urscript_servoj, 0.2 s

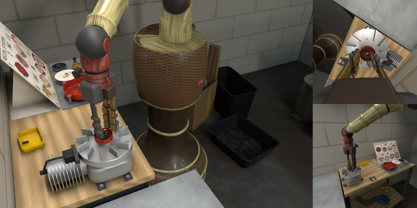R joints 70 38 24 56 0 63 -77, 285 -698 151, -1 1 -100, 12 -99 -1, 36. Torso joints 245. Base. Camera 831 -1110 718, -52 62 -58, 77 64 0
servoj([1.2206, 0.6549, 0.4120, 0.9788, -0.0027, 1.0986, -1.3431])
rq_move(186)
set_torso([0.245])
set_base([0.000, 0.000, 0.0000])

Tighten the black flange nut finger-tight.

servoj([1.2166, 0.6617, 0.4065, 0.9740, 0.0012, 1.1040, -0.8698])
rq_move(191)
